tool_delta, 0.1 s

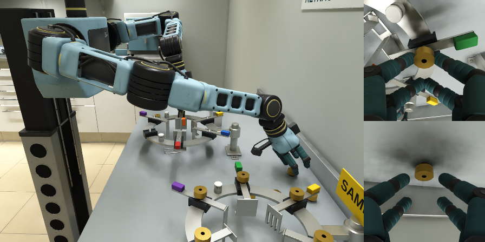R 333 408 645, 55 83 9, -17 0 99, 35, tips 19 -26 131, 19 26 131, -19 26 131, -19 -26 131. L 13 317 896, 23 97 -10, 36 1 93, 18, tips 18 17 130, 19 -18 130, -19 -5 126, -19 5 126. Base. Camera 452, 0 39 92, 100 0 0

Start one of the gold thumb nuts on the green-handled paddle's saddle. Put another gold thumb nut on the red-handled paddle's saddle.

R499500514499499498493t500506500i500494500m500493500r500506500 L501500502500500500485t500478490i499534482m500518488r500481489 B500500500
